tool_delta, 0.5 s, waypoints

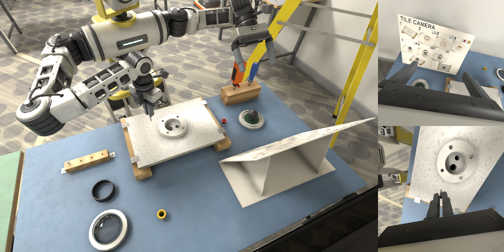R -146 541 514, -1 100 -1, 82 0 -57, 8. L 229 367 567, 29 64 -71, -93 0 -38, 110. Base. Camera 705, 1 77 64, 100 -1 0

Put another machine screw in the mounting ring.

R589549522499501500492 L500500500500500500500 B500500500
